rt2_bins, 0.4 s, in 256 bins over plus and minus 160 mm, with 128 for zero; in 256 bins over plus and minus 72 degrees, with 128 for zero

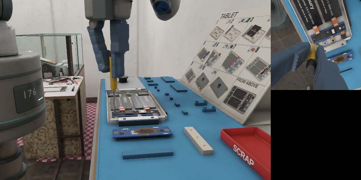R 536 -211 122, 0 0 -100, 94 -34 0, 12. Base. Camera 675 -641 203, -21 94 -26, 98 22 0

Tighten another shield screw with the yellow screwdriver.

0 125 125 128 128 128 40 246 128 128 128
